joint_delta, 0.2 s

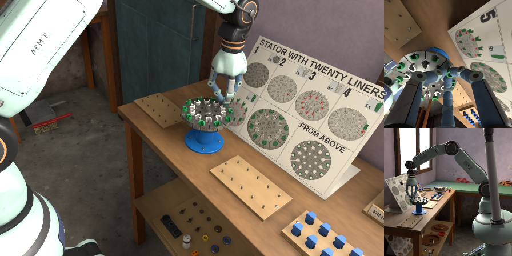R joints -1 28 80 -1 61 61, 548 10 133, 1 0 -100, 51 -86 1, 7, tips 0 -11 146, 10 6 145, -10 5 146. Torso joints 200. Base. Camera 16 -510 568, 50 62 -60, 81 -59 7

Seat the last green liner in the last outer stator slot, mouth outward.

R500501502500497500493t500504498i494497497m504497498 B500500500
